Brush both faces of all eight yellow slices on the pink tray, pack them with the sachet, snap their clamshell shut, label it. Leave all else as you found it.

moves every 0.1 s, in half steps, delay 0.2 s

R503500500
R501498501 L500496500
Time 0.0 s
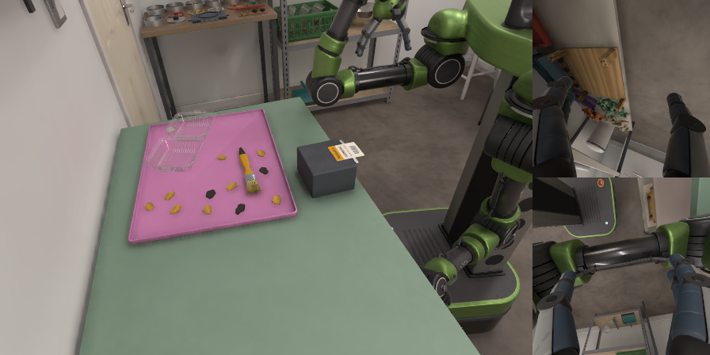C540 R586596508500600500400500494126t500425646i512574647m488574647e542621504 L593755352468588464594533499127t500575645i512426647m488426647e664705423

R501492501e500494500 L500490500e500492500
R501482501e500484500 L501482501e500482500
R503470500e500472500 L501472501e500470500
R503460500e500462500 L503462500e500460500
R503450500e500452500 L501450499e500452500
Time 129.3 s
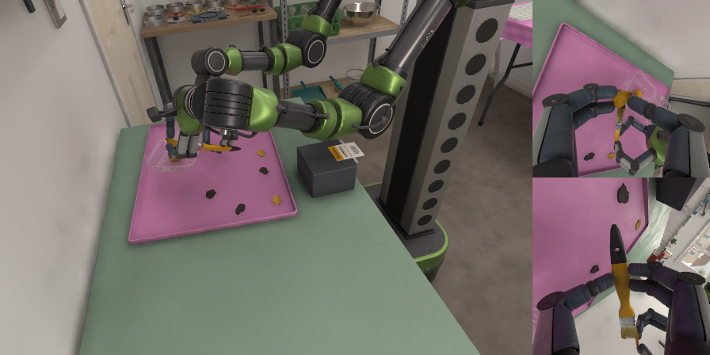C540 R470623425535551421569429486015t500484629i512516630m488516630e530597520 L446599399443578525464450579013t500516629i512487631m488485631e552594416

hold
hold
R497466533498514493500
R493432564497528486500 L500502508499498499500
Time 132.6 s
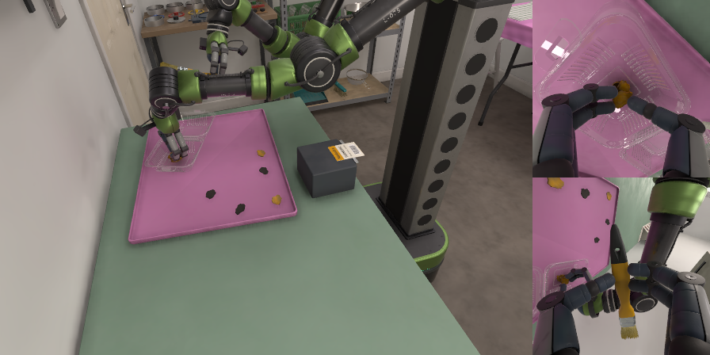C540 R465589457504541409535414463015t500484629i512516630m488516630e531602533 L430636442500600500439500579013t500516629i512487630m488486631e527576439

Lt500503501i500497501m500497501
Lt500505501i500495501m500495501
Lt500509501i500487502m500491500
Lt500519503i500481502m500485500
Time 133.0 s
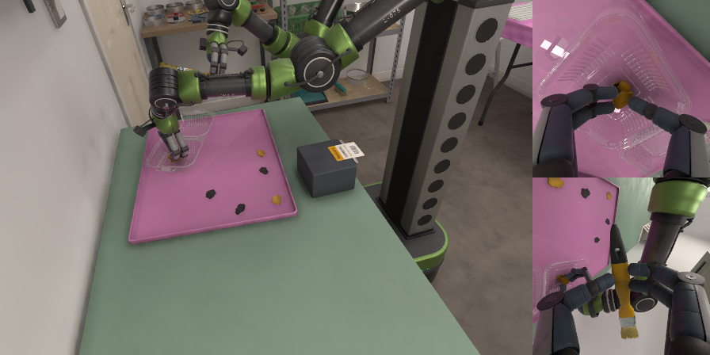C540 R465589457504541409535414463015t500484629i512516630m488516630e531602533 L430636442500600500439500579015t500518628i512488629m488484631e527576439

Lt500514501i500482501
Lt500507500i500490500
Li500497500
hold
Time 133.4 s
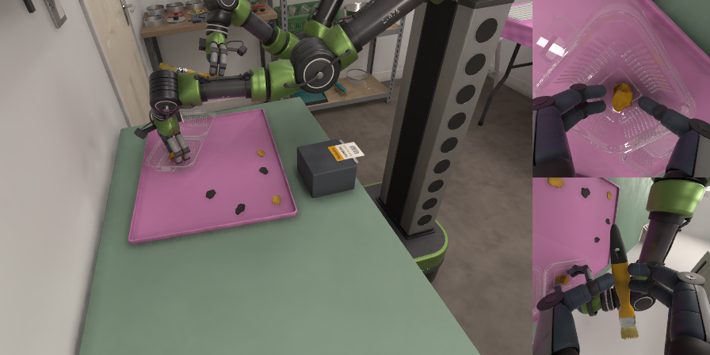C540 R465589457504541409535414462015t500484629i512516630m488516630e532603533 L430637442500600500439500579048t500534631i512469631m488470631e527577439

hold
hold
L503498500
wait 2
L503492500
L503482500
L513466501
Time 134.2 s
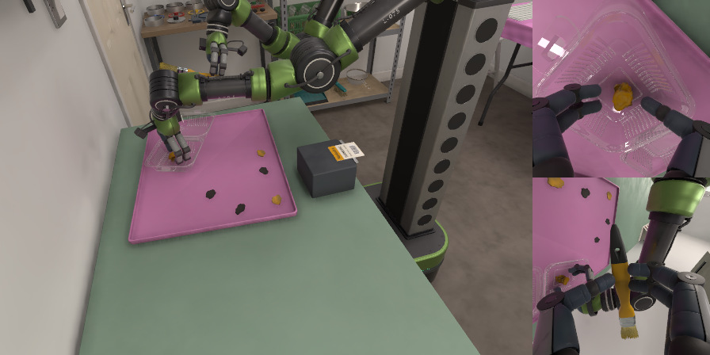C540 R465589457504541409535414463015t500484629i512516630m488516630e532603533 L430637442500600500439500579049t500533630i512468631m488468631e527577439

L533448503500502500500
L565450503500504500500
L602468504500508500500
L629492504500510500500
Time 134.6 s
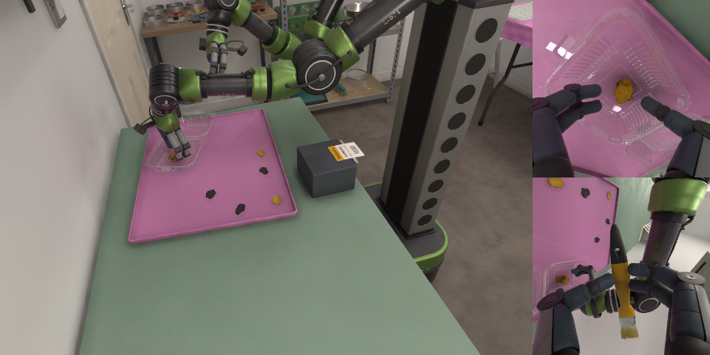C540 R465590457504541409535414463015t500484629i512516630m488516630e532603533 L432632442500600500439500579049t500533630i512468631m488468631e530581439

L646506504501512499500
L650512505500512497500
L653512505500512497500
L653514505500512497500
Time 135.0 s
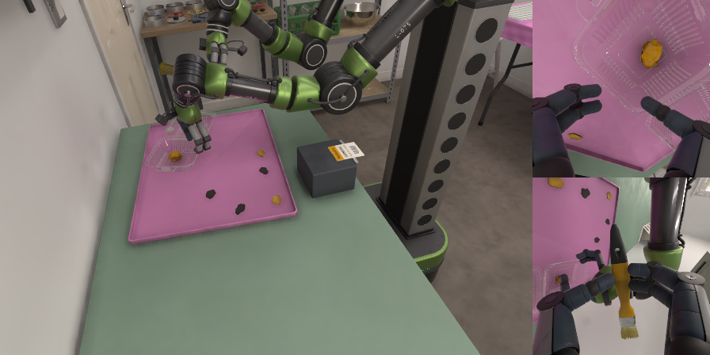C540 R465589457504541409535414463015t500484629i512516630m488516630e532603533 L451630442499600500443499582049t500533630i512468631m488468631e547598440

L653514505500512497500
L643518504500512497500
L628524503500512497500
L596524504
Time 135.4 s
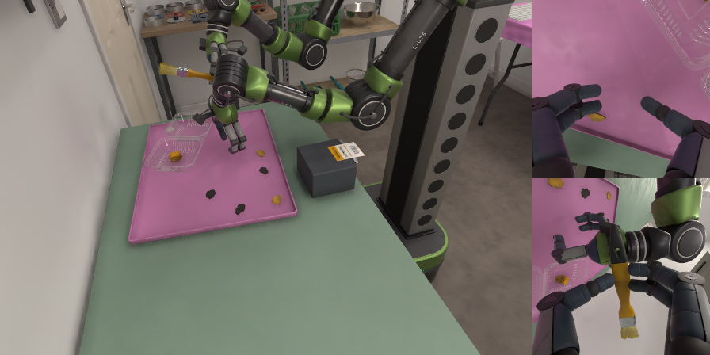C540 R465589457504541409535414463015t500484629i512516630m488516630e531602533 L475632443499600500449500586049t500533630i512468631m488468631e566609442

L560516503
hold
hold
hold
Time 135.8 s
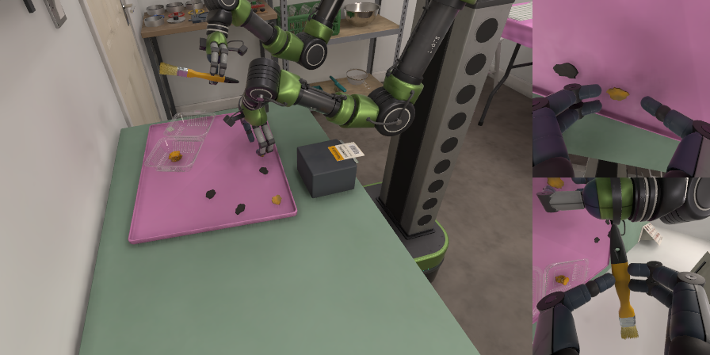C540 R465589457504541409535414463015t500484629i512516630m488516630e531602533 L489636444500600500452500588049t500533630i512468631m488468631e576613443

hold
hold
L506524500t500495500i500505500m500505500
L507544498
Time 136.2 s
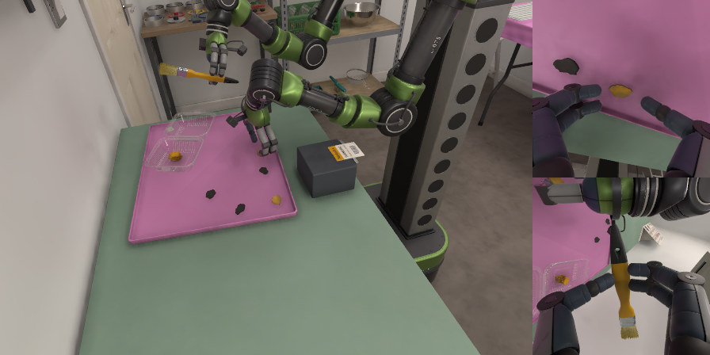C540 R465589457504541409535414462015t500484629i512516630m488516630e531602533 L490636444501600500452500588049t500533630i512468631m488468631e576613443

L507544498499500501500i500505500m500505500
Lt500495500i500505500m500505500
L504512501t500495500i500505500m500505500
L503510500500500500500i500505500m500505500
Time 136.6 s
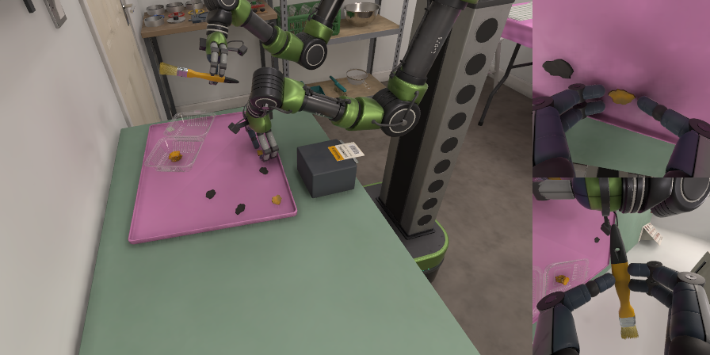C540 R465589457504541409535414463015t500484629i512516630m488516630e531602533 L490641444500600500453500588038t500528629i512473631m488474631e579613444

Lt500496501i500505500m500505500
Lt500496501i500505500m500505500
Lt500496501i500505500m500505500
Lt500496501i500505500m500505500
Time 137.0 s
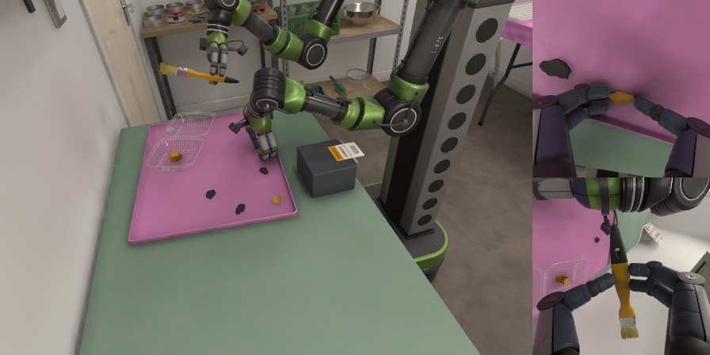C540 R465589457504541409535414463015t500484629i512516630m488516630e531602533 L490641444499600501453499588027t500524629i512479631m488480631e579614444

Lt500496501i500505500m500505500
Li500505500m500505500
Lt500497501i500505500m500505500
Lt500496501i500505500m500505500
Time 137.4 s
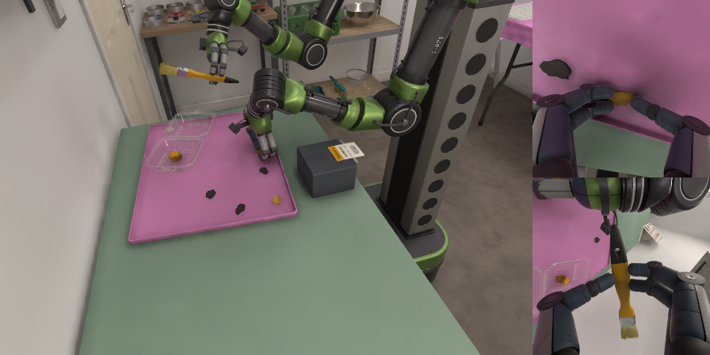C540 R465589457504541409535414463015t500484629i512516630m488516630e531602533 L490641444499600500453499588019t500520628i512484631m488484631e579614444

Li500506500m500506500
Lt500501500i500506499m500506499
L503500500i500507499m500507499
L501488499
L487458485503500506500i500507499m500507499
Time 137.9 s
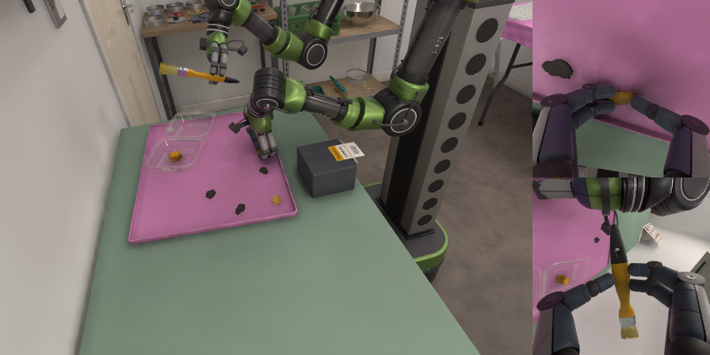C540 R465589457504541409535414463015t500484629i512516630m488516630e531602533 L490641444499600500452499588018t500521629i512486632m488486632e579614444

L467426467506500514500t500499500i500507499m500507499
L442408442510498525500t500499499i500507498m500507498
L425408423514498532500t500496498i500503497m500503497
Rt500511494i500489494 L410412409516498536500t500493496i500503496m500503496
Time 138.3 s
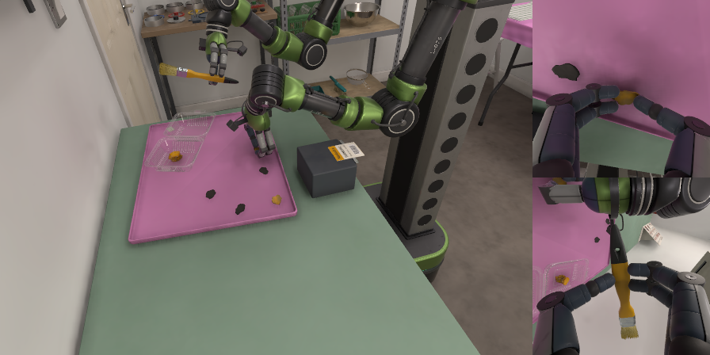C540 R465589457504541409535414463015t500484629i512516630m488516630e531602533 L487634441496600502453496588018t500525631i512490633m488491633e575612441

R505502494500498500500 L405416402517498537500t500491496i500504496m500504496
R520510464503492497500 L402416399517496540500
R539522428508484494500 L404416401517496540500
R555530399511476491500 L404416401519496542500
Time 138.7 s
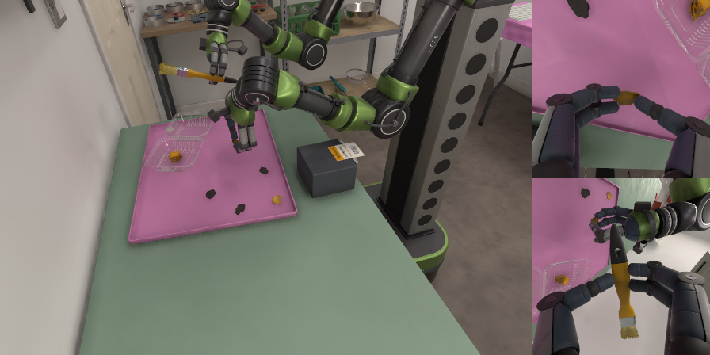C540 R465590457504541409535414463015t500484629i512516630m488516630e532602532 L473620427477597511454480586018t500525630i512490631m488491631e565607433

R563536387512474490500 L404416401519496542500
R564536383511472488500 L402418399519496542500
R566538381511472488500 L408420405516496539500
R566536381511472488500 L433440431511498529500
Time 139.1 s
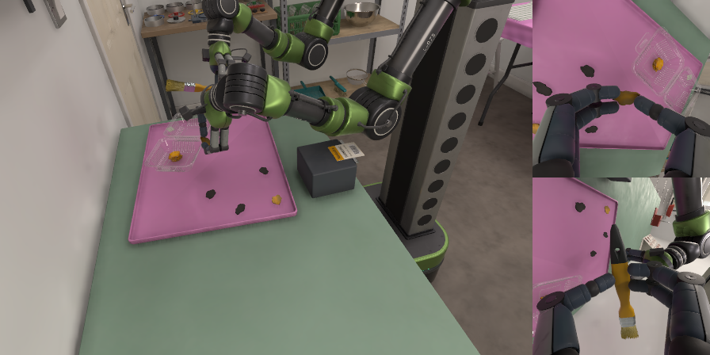C540 R473595441517546413536415462015t500484629i512516630m488516630e531599524 L457607411456588520459461582018t500525630i512490631m488491631e556600422

R563536390512474490500
R548524422508480494500
R528512458
R512504487501496499500 L500496503
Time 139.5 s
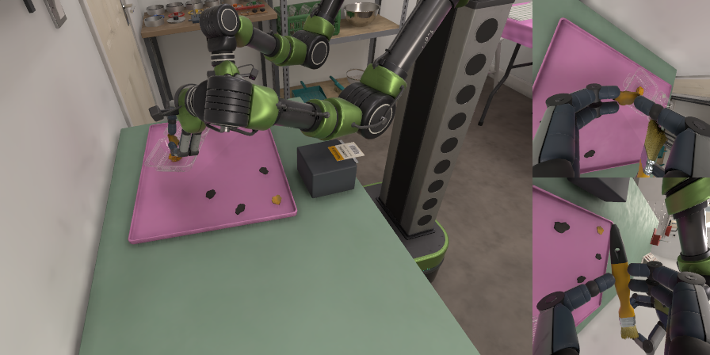C540 R484601423533550420536415462015t500484629i512516630m488516630e530593513 L446599400444579524465450579018t500525630i512490631m488491631e552594416

R504500498
hold
R501498501
hold
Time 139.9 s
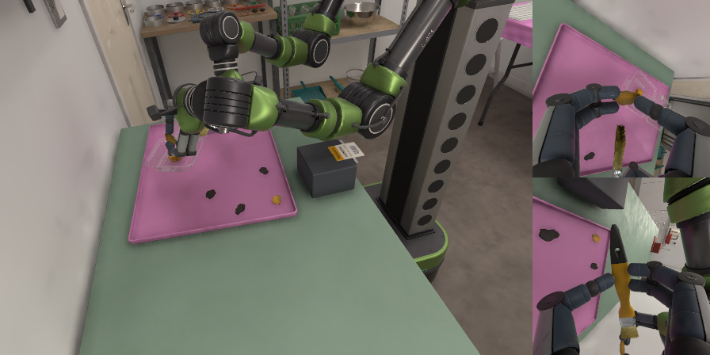C540 R486602419536550421536415462015t500484629i512516630m488516630e530592512 L446598400443579524465450579018t500525630i512490631m488491631e552594416

hold
hold
R503498506
hold
hold
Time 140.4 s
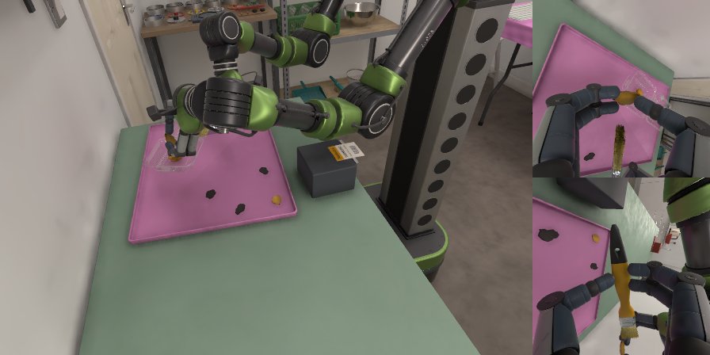C540 R486602419536550421536415462015t500484629i512516630m488516630e530592512 L446598400443579524465450579018t500525630i512490631m488491631e552594416

hold
R476490491
R454482482499502501500
R447484481
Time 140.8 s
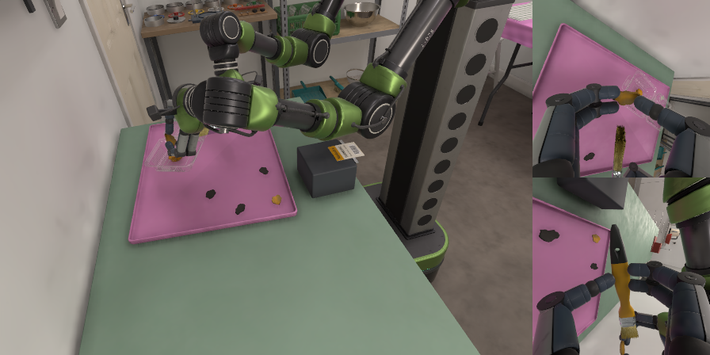C540 R486602419536550421536415462015t500484629i512516630m488516630e530592512 L446598400443579524465450579018t500525630i512490631m488491631e552594416

R458492486
R473496491
R481494494
R484490494
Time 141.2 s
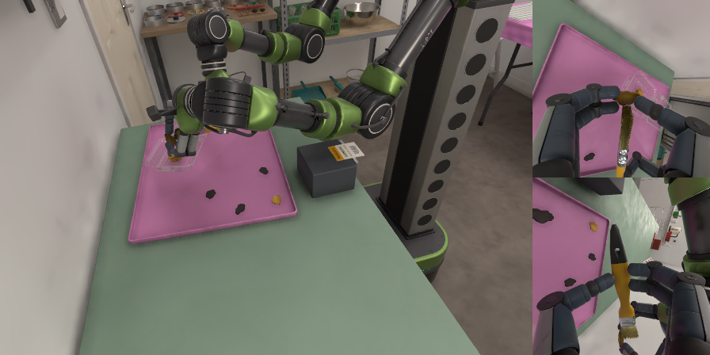C540 R478600416535550421536415462015t500484629i512516630m488516630e525587509 L445598400443579524465450579018t500525630i512490631m488491631e552594416

R486490492
R484490491
R487492491
R496496499
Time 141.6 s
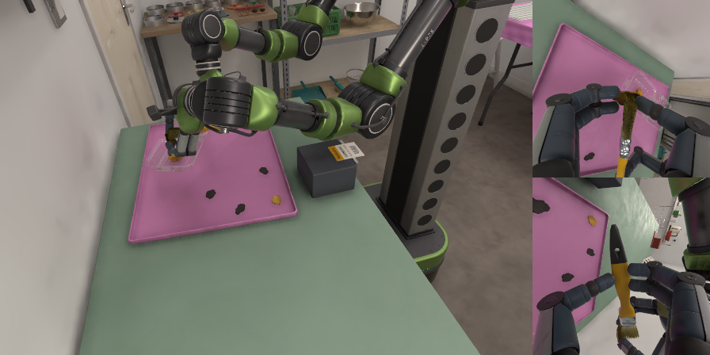C540 R476599414535550421536415462015t500484629i512516630m488516630e523584507 L446598400443579524465450579018t500525630i512490631m488491631e552594416

R506500505
R513504512
R519506515
R521506516
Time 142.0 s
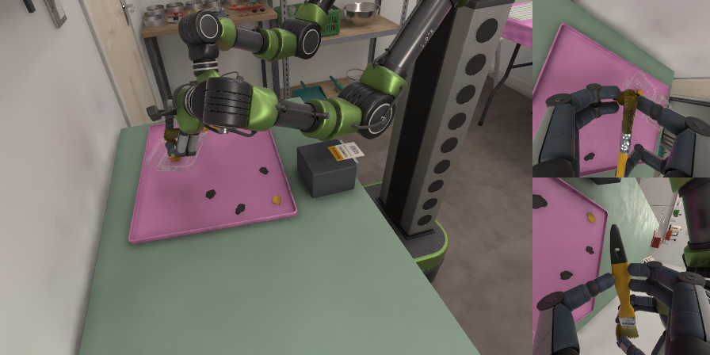C540 R475599414535550421536415462015t500484629i512516630m488516630e523584507 L446598400443579524465450579018t500525630i512490631m488491631e552594416

R519506515
R509502508
R497496500
R490492493
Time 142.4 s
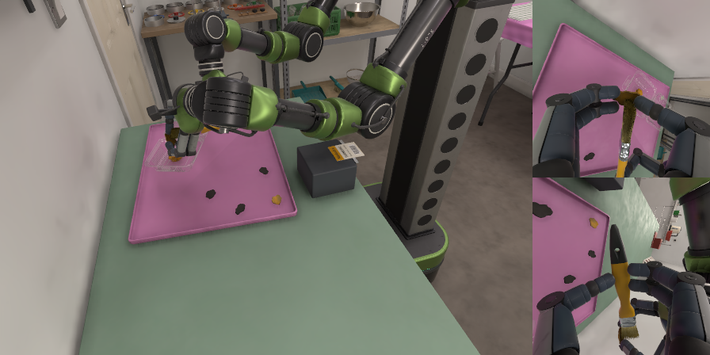C540 R478600416535550421536415462015t500484629i512516630m488516630e525587509 L446598400443579524465450579018t500525630i512490631m488491631e552594416

R485490489
R484488491
R486490492
R496496499
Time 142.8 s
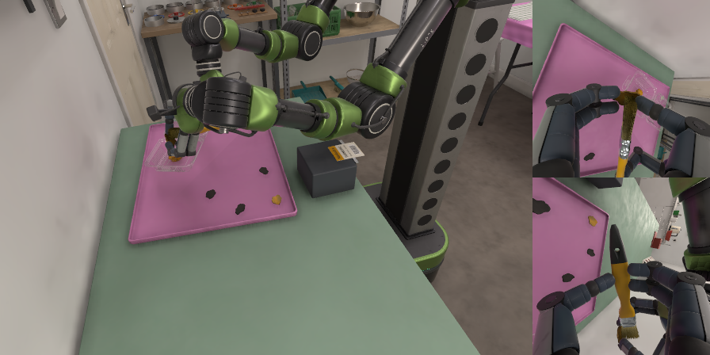C540 R476599414535550421536415462015t500484629i512516630m488516630e523584507 L446598400443579524465450579018t500525630i512490631m488491631e552594416

R507502507
R518506513
R522508517
R523508519
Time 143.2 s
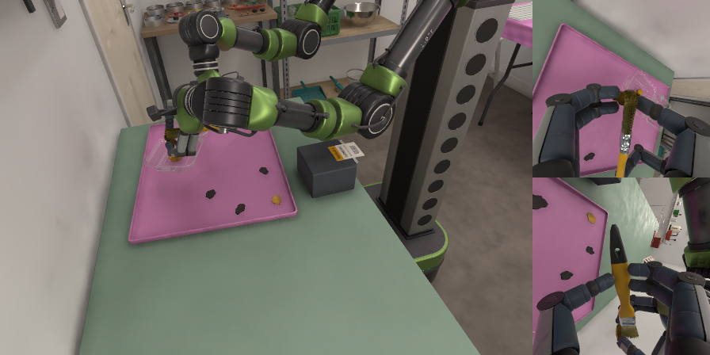C540 R476599414535550421536415462015t500484629i512516630m488516630e523584507 L446598400443579524465450579018t500525630i512490631m488491631e552594416

R526510522
R539510525
R548514533499498501500
R527534536495492512500
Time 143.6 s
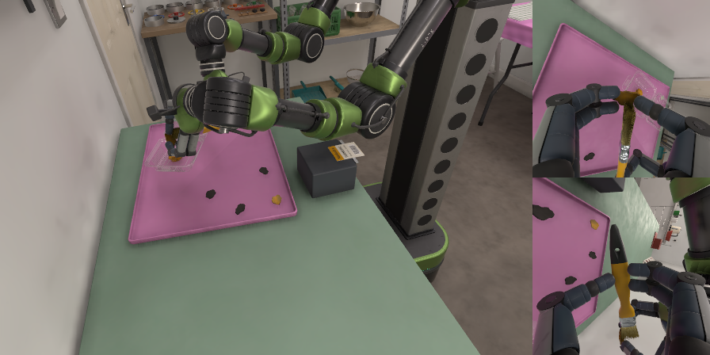C540 R479601417535550421536415462015t500484629i512516630m488516630e527589510 L446598400443579524465450579018t500525630i512490631m488491631e552594416

R493558537490484523500
R462578536484478535500
R446588535483474539500
R442590536481474542500
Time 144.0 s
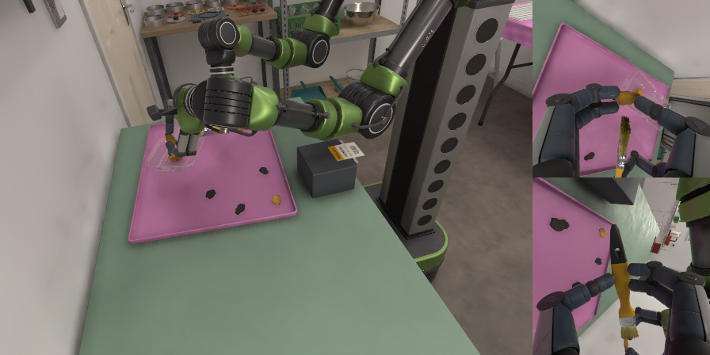C540 R481609422535550421547417469015t500484629i512516630m488516630e531595515 L446598400443578524465450579018t500525630i512490631m488491631e552594416

R442584531482476540500
R441548508486482530500
R441508481
R455480472
